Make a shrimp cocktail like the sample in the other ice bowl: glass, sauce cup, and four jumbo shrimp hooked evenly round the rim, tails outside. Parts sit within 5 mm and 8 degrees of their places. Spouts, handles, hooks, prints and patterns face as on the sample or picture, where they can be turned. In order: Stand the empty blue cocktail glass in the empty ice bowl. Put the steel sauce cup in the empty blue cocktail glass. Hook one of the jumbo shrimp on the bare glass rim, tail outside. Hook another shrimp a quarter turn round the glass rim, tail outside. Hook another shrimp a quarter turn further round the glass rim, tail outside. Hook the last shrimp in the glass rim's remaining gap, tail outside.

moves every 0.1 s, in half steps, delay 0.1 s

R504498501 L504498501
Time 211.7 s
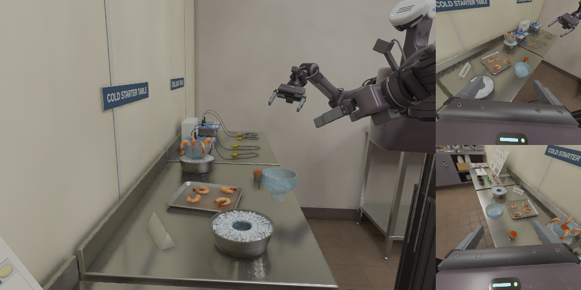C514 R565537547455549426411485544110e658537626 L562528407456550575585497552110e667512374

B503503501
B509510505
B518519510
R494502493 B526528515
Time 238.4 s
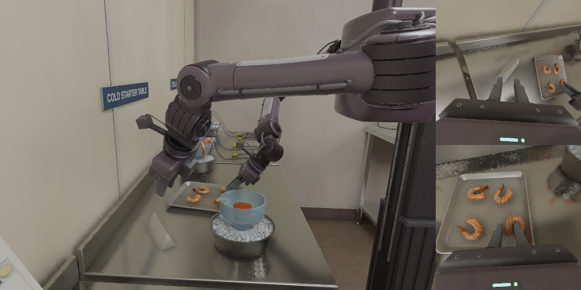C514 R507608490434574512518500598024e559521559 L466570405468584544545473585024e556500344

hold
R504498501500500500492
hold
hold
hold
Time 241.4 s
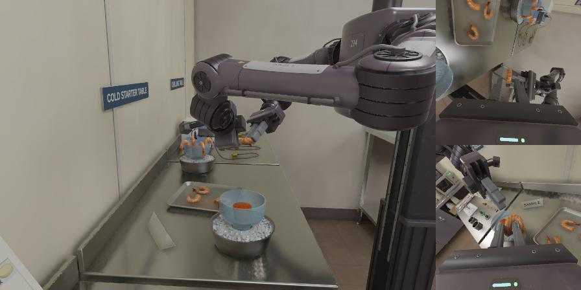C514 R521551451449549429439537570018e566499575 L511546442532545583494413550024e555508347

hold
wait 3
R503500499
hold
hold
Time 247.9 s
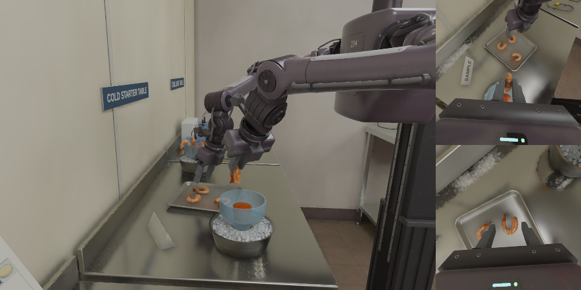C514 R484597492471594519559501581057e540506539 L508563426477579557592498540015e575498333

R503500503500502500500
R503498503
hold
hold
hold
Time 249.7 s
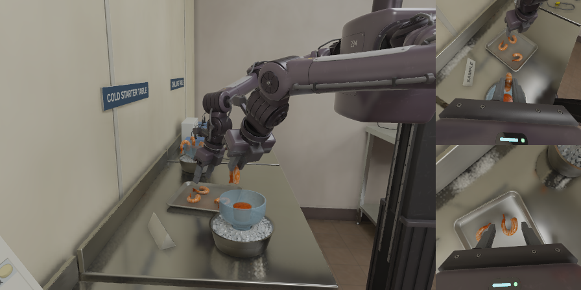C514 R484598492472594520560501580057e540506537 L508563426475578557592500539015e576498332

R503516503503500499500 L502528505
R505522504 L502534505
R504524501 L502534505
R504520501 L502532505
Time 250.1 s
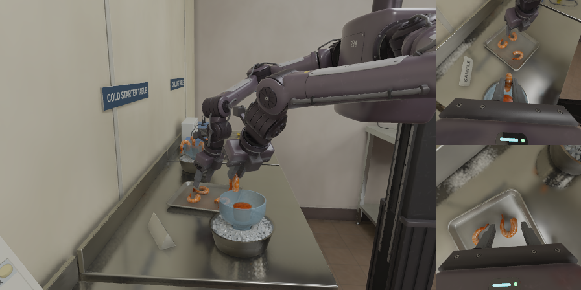C514 R484602493473594521560499580057e540508536 L508570427476579557592500539015e575500333

R503516503500498500500 L500526504
R503516503 L503522503
R504514501 L501516503
R504512501500500500497 L503512503
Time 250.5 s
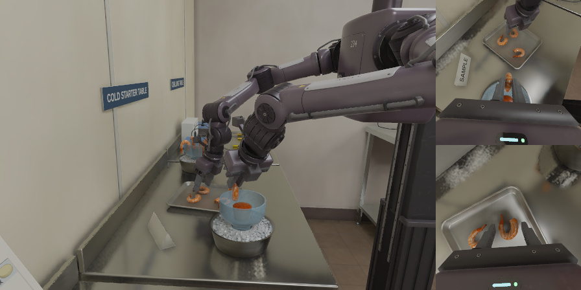C514 R484606493473594521559499581057e540510535 L508576427475578557592500539015e574502334

R502508501 L503506503
R501506503 L501502503500500500511
R501504503 L501500503
R504502501499500502497
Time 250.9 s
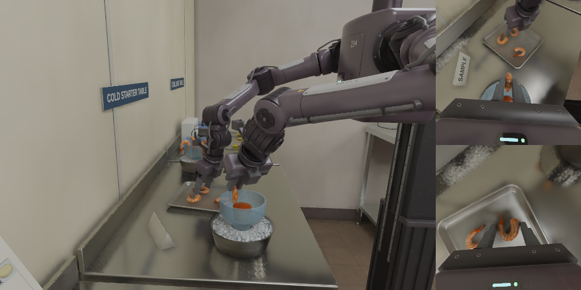C514 R484608493473594521559499581054e540511534 L508577428476578557592500539015e574503334

R504500501
R503498503500500500497 L504498501
hold
R502498501500500500497
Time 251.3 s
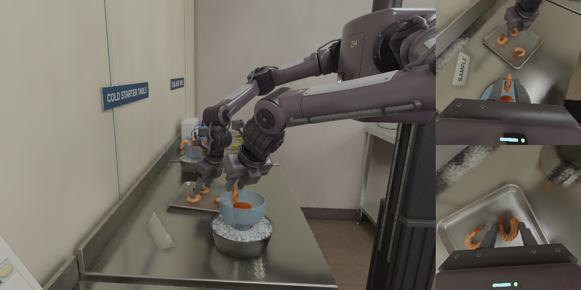C514 R484609493473594521559499581048e540511535 L508577428476578557592500539026e574503334

Re497494492
hold
R504498501500500500497
hold
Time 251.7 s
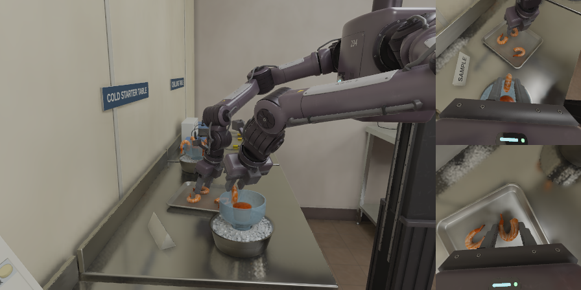C514 R484609493473594521559499581045e540510534 L508577428476578557592500539026e574503334

R501498503
L501498503500500500488
hold
hold
hold
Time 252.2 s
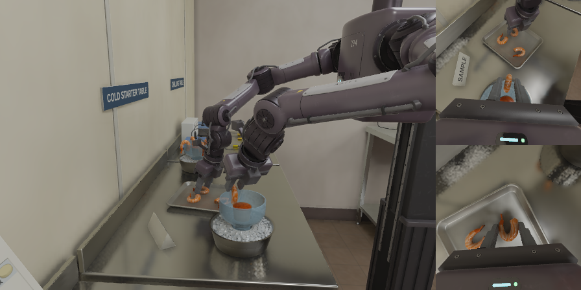C514 R484608493473594521559499581044e540510534 L508577428476578557592500539026e574503334

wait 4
L504498501500500500511
hold
hold
hold
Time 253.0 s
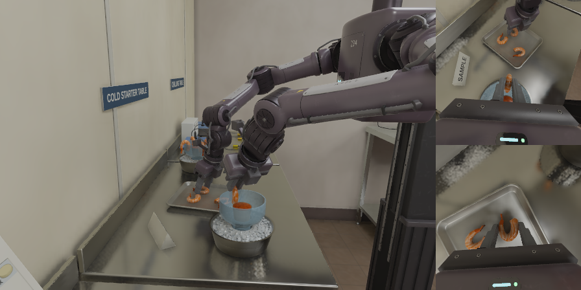C514 R484608493473594521559499581044e540510534 L508577428476578557592500539015e574503334

hold
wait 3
R504492501 L502492501
R504482501 L502484501
R501468503 L503470503
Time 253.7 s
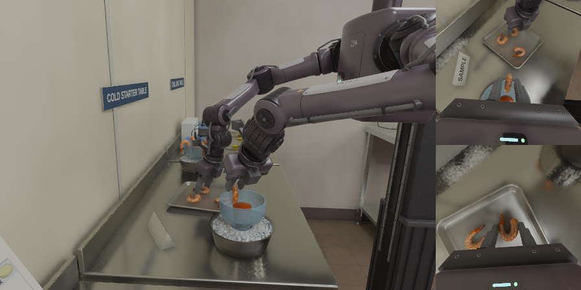C514 R484608493473594521559499581044e540510534 L508577428476578557592500539026e574502334

R504456501498502499500 L503460503501496498500
R504446495492506499500 L499458508506486496500
R503442486484510498500 L495462513512476492500
R504448480478514496500 L491466516515472489500
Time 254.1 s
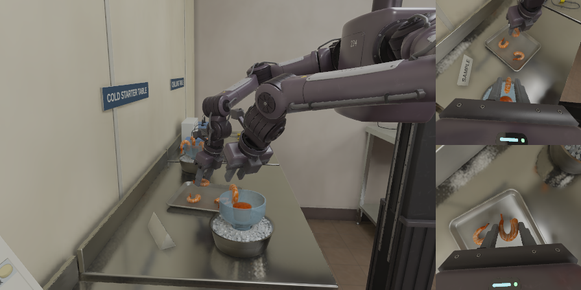C514 R484599492473595519561501579044e540506537 L507569428474578557590498544026e575500333

R504456474473516493500 L488468519515470489500
R504458469471518493500 L486470520513470490500
R503456465470520494500 L485472522513470490500
R503456460470520494500 L483472526514470491500
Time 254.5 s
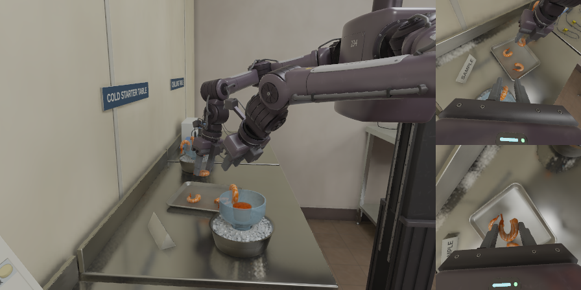C514 R484589486479598503570513570044e541504542 L504563432467574559577485562026e575500333

R504454458471518493500 L485472526514472491500
R504452458471518493500 L483472526513472490500e477504510
R503452456470520494500 L483474527513470490500e474506511
R503454456470520494500 L483476527514470491500e472506517
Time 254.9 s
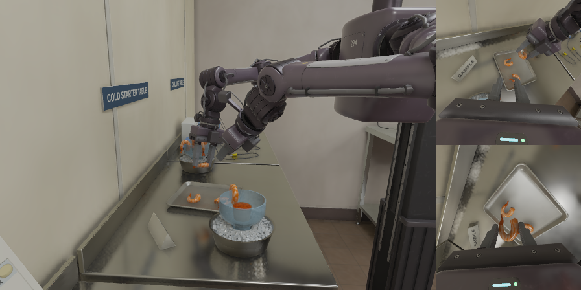C514 R484579477483597484580523555044e542504545 L500557437460570559560472575026e572501335

R503454456470518494500 L483476527515470489500e473508515
R503456456470518494500 L481474525514470491500e474514517
R502456458472518495500 L484476524513472490500e471512519
R503458460472518495500 L487480521513472490500e473512519
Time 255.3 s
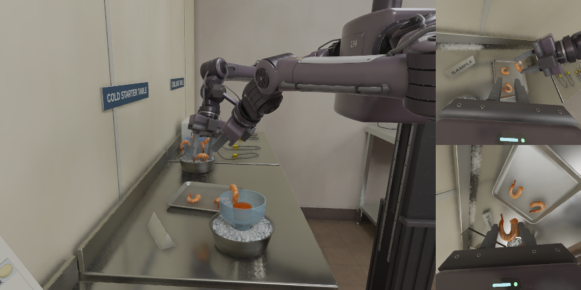C514 R484569467484592465588529536044e544506547 L495551442452567556539459582026e567503338

R502462464473518493500 L486480518513472490500e473510519
R501468470474516494500 L491484516512476492500
R503472477478514496500 L492488514509480493500
R502478484482512497500 L494490510507484494500
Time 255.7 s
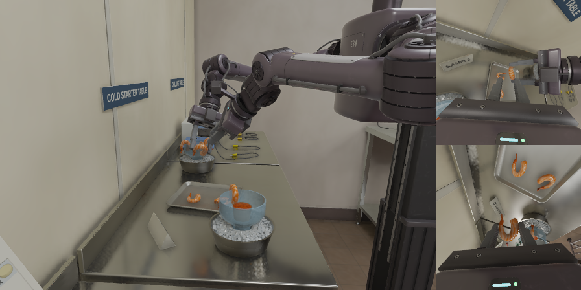C514 R484561458482584449594531518044e545509549 L492548446446566552519449584026e562505341

R503484488486508499500 L497490507506488496500
R502492494490506498500 L499494504505490498500
R501494496
R503496499497500501500 L504498501500498500500
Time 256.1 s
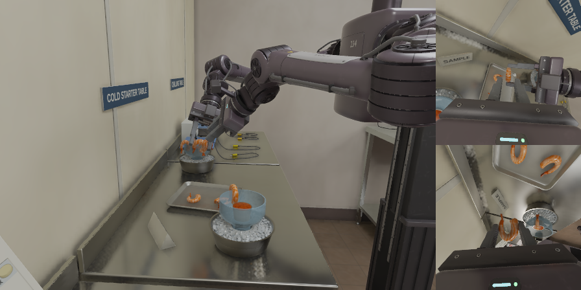C514 R484557455480579442595530507044e547511551 L491546448443565550508444582026e559505343

hold
hold
hold
L498504506
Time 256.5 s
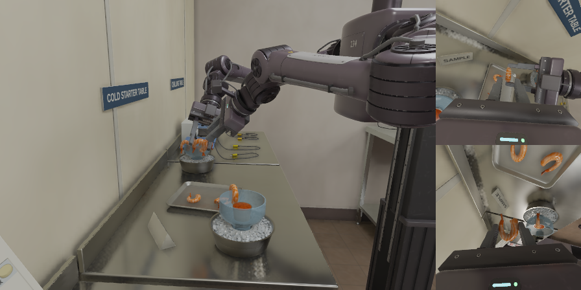C514 R484557455479578441595530507044e548512551 L491546448443565549507444582026e559506343

L491510512
L486516514499500497500
L485518516
L487516516
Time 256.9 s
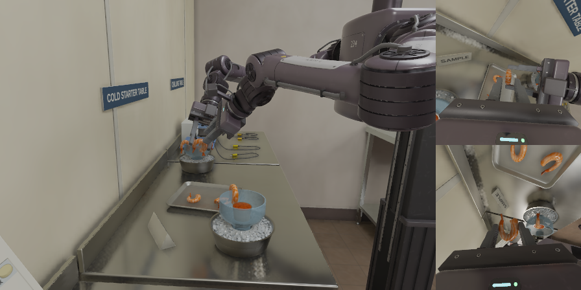C514 R484557455479578441595530507044e548512551 L488549450443566549507444583026e557507345

L490514513
R504498500 L494510510
L495508507
L498504506
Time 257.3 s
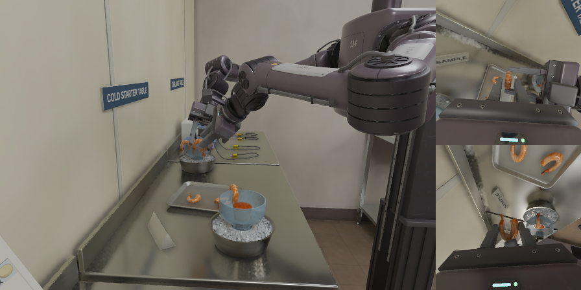C514 R484557455479578441595530507044e548512551 L486552452443566549507444583026e555509348

L499502504
hold
hold
L504498501500500500488
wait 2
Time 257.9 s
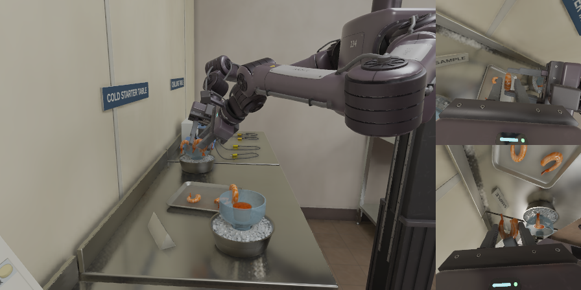C514 R484557455479578441595530507044e548512551 L485553453443566549507444583026e554510349

hold
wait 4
R502498501500500500509
hold
hold
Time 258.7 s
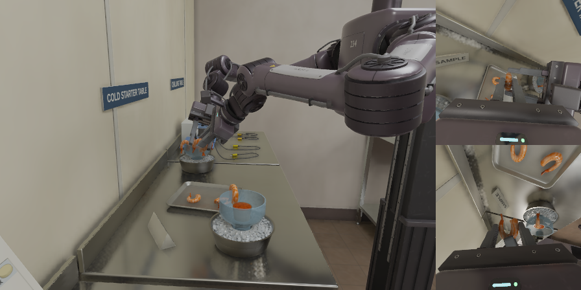C514 R484557455479578441595530507044e548512551 L485553453443566549506444583015e554510349

hold
hold
hold
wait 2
R505494504
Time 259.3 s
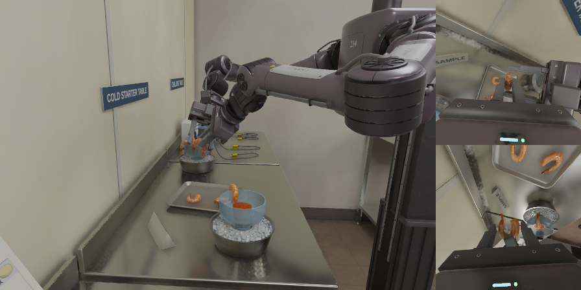C514 R484557455479578441595530507053e547512551 L485553453443566549507444583015e554510349

R507490509
R509480516
R510474523500500500504 L503498499
R511474532501502496500 L504500495496498499500
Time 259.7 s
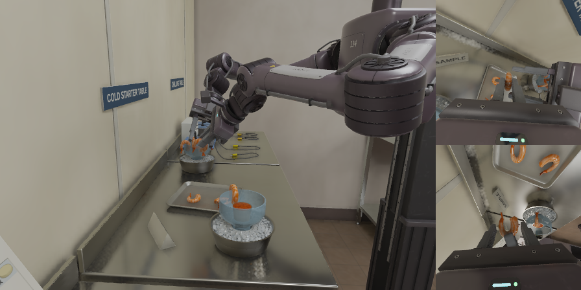C514 R485554457479578441595530507053e548511552 L485553453443566549507444583015e554510349

R509484538504502495500e501478513 L507502488493496497500
R502518538510502491500 L512506475488490493500
R496556533514504486500 L518510460482486491500
R490578526515506484500 L523514442477482487500
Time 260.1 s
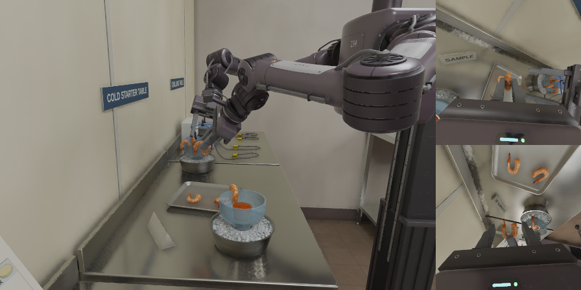C514 R485555465483582446597525507057e549507555 L487554449444572541500450587015e553509349

R487584523514504486500 L527518427474480485500
R487588521513504488500 L531518418472480484500e488478504
R488586519513504488500 L534518415472478484500e486462499
R491582518513504490500 L536518415472478484500e484452502
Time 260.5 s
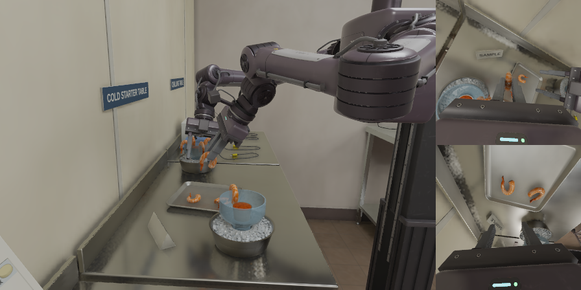C514 R482575470490589455599513505057e546510549 L492558432448583518482468593015e551505349

R491574518513504490500 L536518420472480484500e483450506
R491564516513504490500 L531516433475482486500e480436512
R493554512510504491500 L524512445479482487500e476426516
R496544511509504493500 L519508458483486489500e478434522
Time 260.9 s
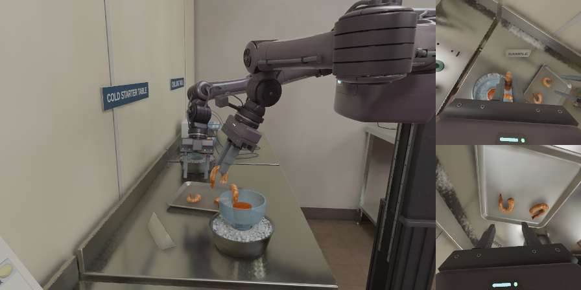C514 R479591473497593464600505504057e543512540 L499562416456590495466489593015e549493350

R498532510509502495500 L516504470484488491500e479448526
R499518508506502496500 L512502481489492496500e486464520
R500508506503502497500 L506500490494496498500e494482510
R503504503 L506498496
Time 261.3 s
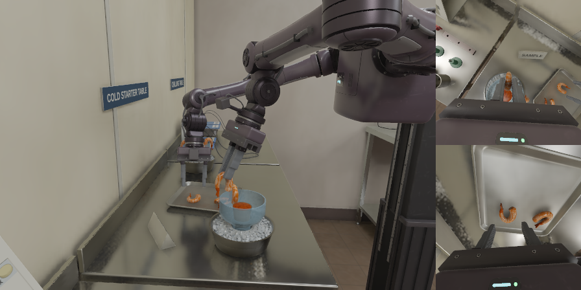C514 R478597475501595469600500502057e540513533 L501563410461591483459499591015e545481354

hold
hold
L502498501498500499500
hold
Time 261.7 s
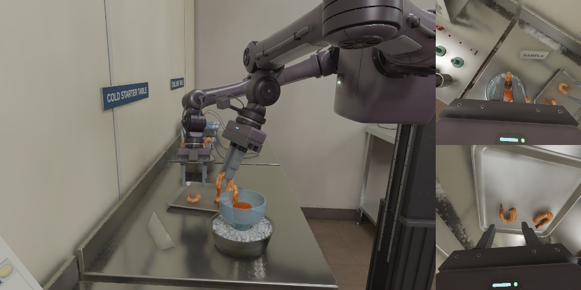C514 R478598475501595469600500502057e540513532 L502563409462591483458500591015e545481354

hold
hold
hold
R506498500
hold
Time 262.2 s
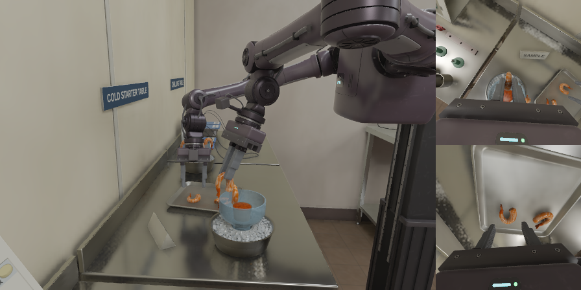C514 R478598475501595469600500502057e540513532 L501563409462591482458501591015e545480354

R506498502
hold
hold
hold
R504504501 L503508503
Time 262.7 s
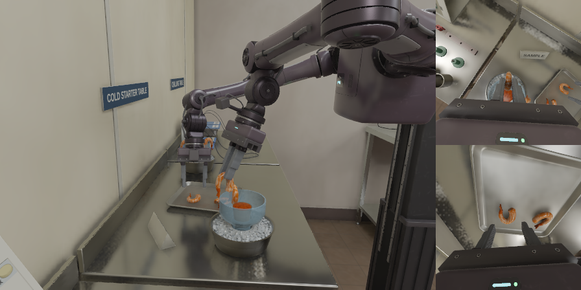C514 R478598475501595469600500502057e540513532 L501563409462591482458501591015e545480354

R504510501 L503518503e492500510
R504516501 L501528503e491492512
R501520503500498500500 L501534503503498499500e490492515
R504522501 L501534503e490494515
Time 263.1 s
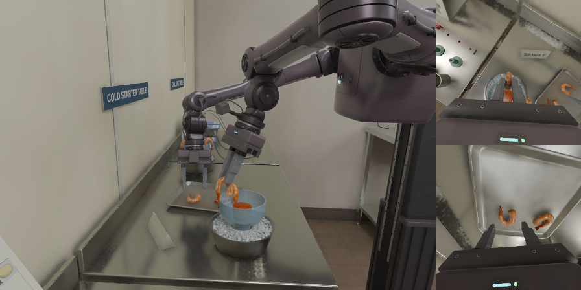C514 R478600475501595469600500502057e540514531 L501567410462591482458501591015e544480356

R504520501 L499530502e491500512
R504520501 L502524501
R504516501 L503520499
R504512501 L503516499
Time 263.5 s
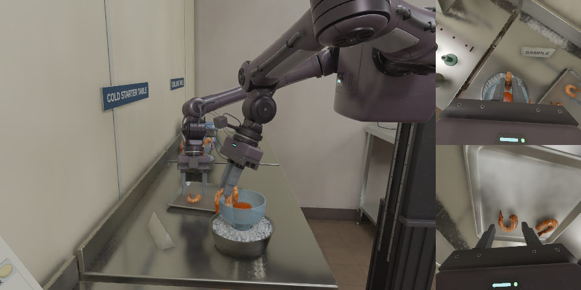C514 R478605475501595469600499503057e540515528 L501574410463591483458500591015e542480357

R504510501501500503497 L502512501
R504508501 L501508503
R506506502 L502504501500500500511
hold
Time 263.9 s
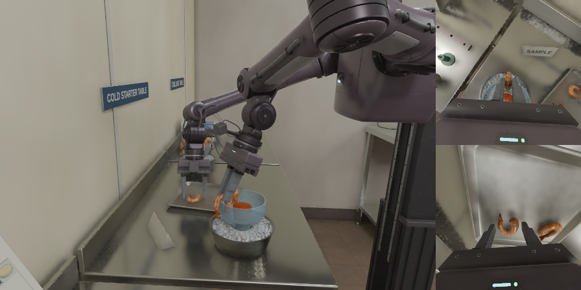C514 R478608475501595470600500503057e541516527 L501578410463591483458500591015e542481357

R504500501498500499497
R504500501 L503498503
R504498501500500500497
hold
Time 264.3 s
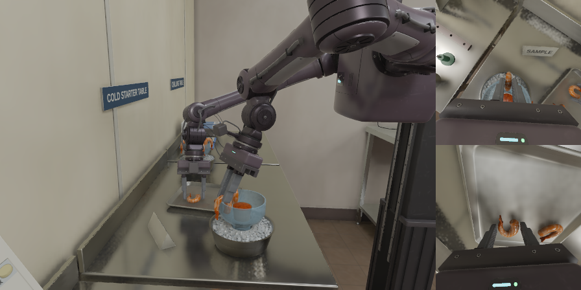C514 R478609475501595469600500503051e541517526 L501578410463591483458500591022e542482357

R506498502500500500497
hold
R506498502500500500497
hold
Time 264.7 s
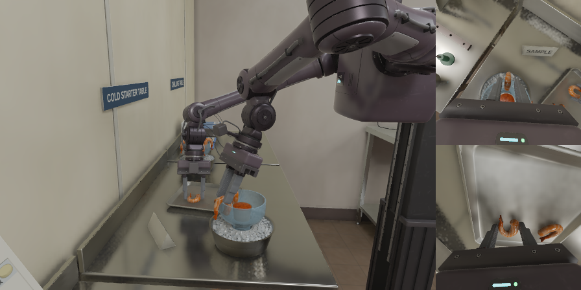C514 R478609475501595469600500503046e541517526 L501578410463591483458500591026e542482358

R504498501
hold
hold
R504492501 L502490501
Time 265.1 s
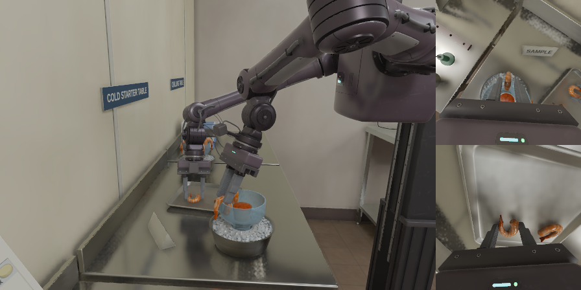C514 R478609475501595469600500503045e541517526 L501578410463591483458500591026e542482358

R504484501 L502482501
R504468501 L505466504502502501500
R506454500 L508454507504504500500
R514442497495498502500 L510450517515510500500
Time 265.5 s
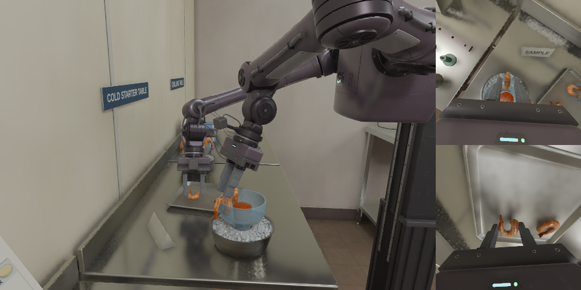C514 R478604475501595469600500503045e541516528 L501573410463592484459499591026e543480356

R521436491490492504500 L517456526527516498500
R533434483483486506500 L523460535533518498500
R543434474475482507500 L526464538533518498500
R554436472473480509500 L529464542530520499500
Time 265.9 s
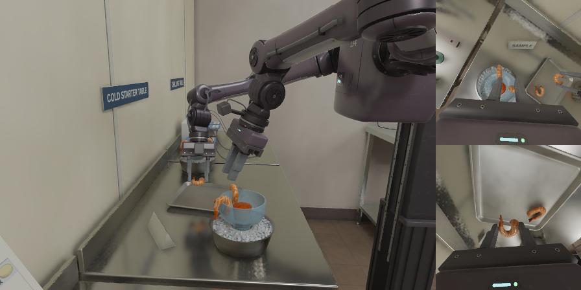C514 R483590472500592460599504510045e543513539 L504564416463593507469481593026e553479346

R559434470472480510500 L531462547530520499500
R565432468472480510500 L532464549531518497500
R568430465472480510500 L535464548533518498500
R571432464472480510500e532504543 L535464548533520498500
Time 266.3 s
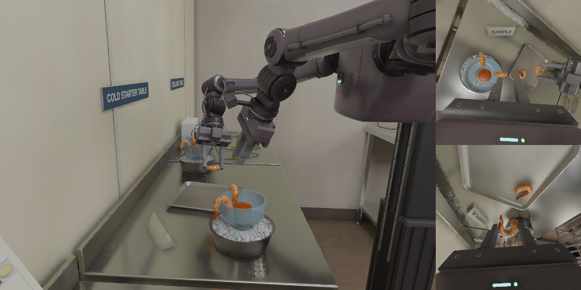C514 R496576465501582442596516523045e550516552 L510556426467588534482459589026e564481338

R571434462473480509500 L535466546531520497500
R568436465473480509500 L534468544531518497500
R562440469473482509500 L530468542531518497500
R551452475475484507500 L526472536529518499500
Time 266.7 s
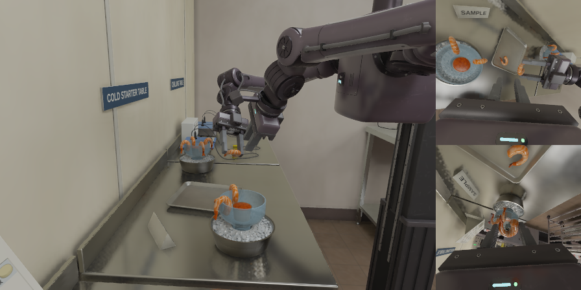C514 R511562457505568427590528532045e558517561 L517548436475577558494439579026e574485333

R540462481480484507500 L523478529524514499500
R529470488485488505500 L518482520520512499500
R521478491488492504500 L512488513516510498500
R513486494490494503500 L507492509512506498500
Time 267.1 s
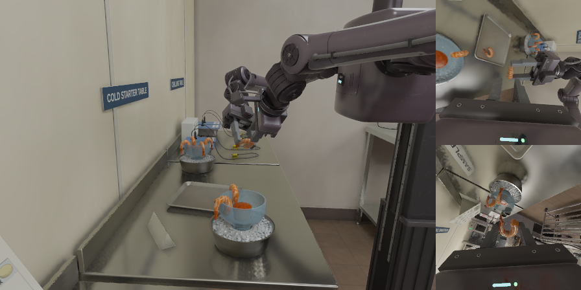C514 R518554453509558419585537537045e562519564 L522544441483566573501426568026e579487331

R508492497495496502500 L506494507506502500500
R504496500497498501500
hold
hold
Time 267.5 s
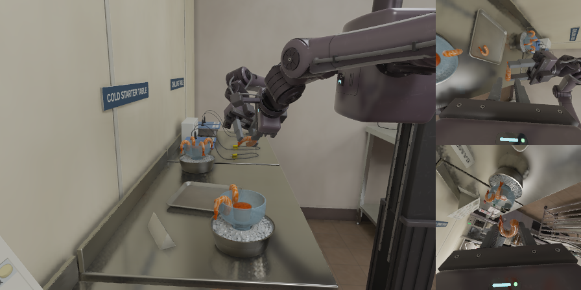C514 R520552452511555417584539537045e563519565 L522543442484563576502423564026e580487331

hold
hold
hold
R501500503
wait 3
L501506507501502498500
L500512515e475492509
